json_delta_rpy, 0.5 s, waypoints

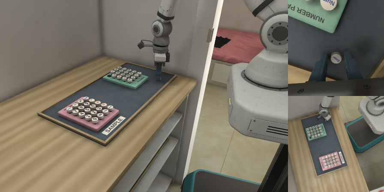R 464 -175 27, -1 0 -100, 26 -97 0, 30. Base. Camera 278 765 482, 22 -83 -51, -96 -28 4

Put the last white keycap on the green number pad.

{"arm": {"position": {"x": 0.3, "y": -0.3, "z": -2.3}, "grip": 0.00}, "base": {"forward": 0.4, "left": 0.0, "turn_left": 0.0}}
